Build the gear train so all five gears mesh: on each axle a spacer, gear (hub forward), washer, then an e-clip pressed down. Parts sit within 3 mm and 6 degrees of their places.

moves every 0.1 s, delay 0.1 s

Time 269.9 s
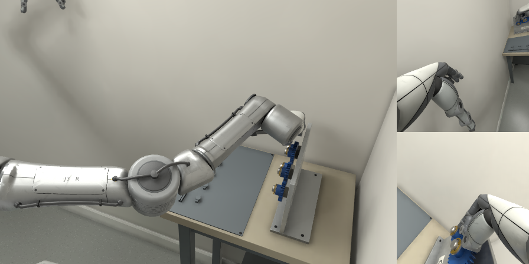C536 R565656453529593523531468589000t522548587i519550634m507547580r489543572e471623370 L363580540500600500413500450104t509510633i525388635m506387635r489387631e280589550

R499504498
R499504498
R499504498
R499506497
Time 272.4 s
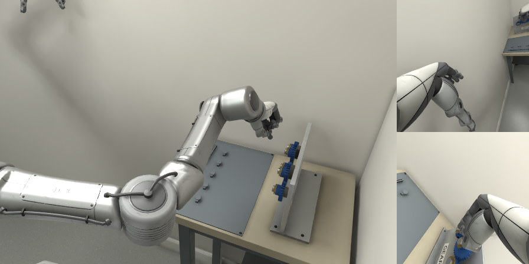C536 R545648448544590497535485592000t522548587i519551634m507547580r489543572e471621351 L363580539500600500413500450104t509510633i525388635m506387635r489387631e280589550

R467495494486504493500
R478496496489503495500
R489498498
R496499498
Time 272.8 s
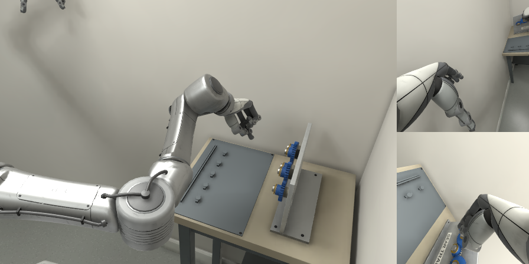C536 R532646445552583479540498592000t522548587i519551634m507547580r489543572e471619349 L363580540500600500413500450104t509510633i525388635m506387635r489387631e280589550

R499499498499500500500
hold
hold
Ri500501500
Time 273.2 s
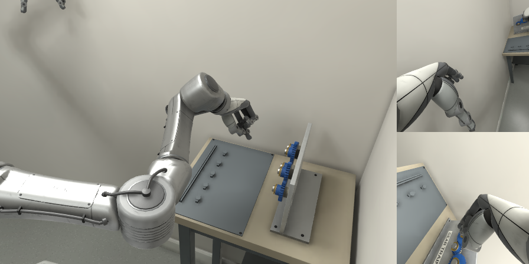C536 R531646445553582477540500591000t522548587i519551634m507547580r489543572e471619350 L363580540500600500413500450104t509510633i525388635m506387635r489387631e280589551

Rt499500508i499509503m500500504r500500501
Rt496492531i500529505m499505524r500499514
Rt490467545i501547503m498530547r499509539
Rt488448535i504543499m499556546r498548555
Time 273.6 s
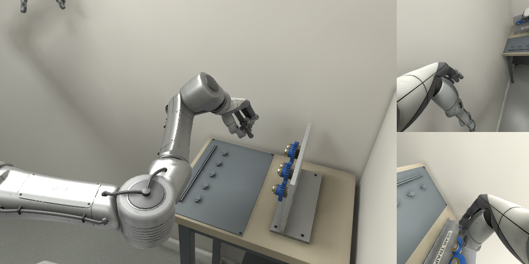C536 R531646445552582477540500591000t520544610i518572639m506549599r489541582e471619350 L363580540500600500413500450104t509510633i525388635m506387635r489387631e280589551

Rt491455514i506531496m501551526r499566541
Rt496474499i505515497m502531507r501555515
Rm501515500r501524500
Rt499496499r501509499
